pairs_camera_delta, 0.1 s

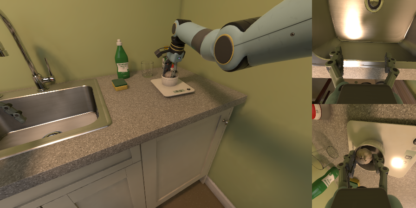R 71 -158 692, -16 63 76, 44 73 -52, 47. L -468 71 371, 0 85 53, 88 -25 40, 104. Camera 1208, 0 -85 -53

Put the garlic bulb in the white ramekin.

R: position x=+0 y=+0 z=-1 grip=+10 | L: position x=+0 y=+0 z=+0
